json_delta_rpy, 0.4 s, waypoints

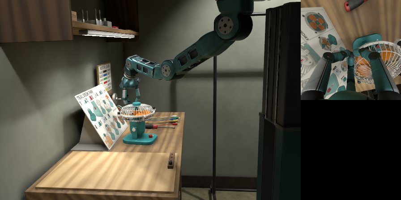R 502 -466 171, 0 0 -100, -47 88 0, 11, tips 0 -11 152, 14 8 152, -13 8 153. Base. Camera 383 1102 495, 1 -98 -19, -100 0 -3

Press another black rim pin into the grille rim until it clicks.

{"arm": {"position": {"x": -0.4, "y": 0.0, "z": -1.1}, "rotation": {"roll": 0.0, "pitch": 0.1, "yaw": 0.0}, "grip": 0.00, "thumb": {"thumb_x": 0.0, "thumb_y": 2.1, "thumb_z": -1.0}, "index": {"index_x": -6.0, "index_y": -2.0, "index_z": -2.0}, "middle": {"middle_x": 6.4, "middle_y": -3.0, "middle_z": -2.7}}}
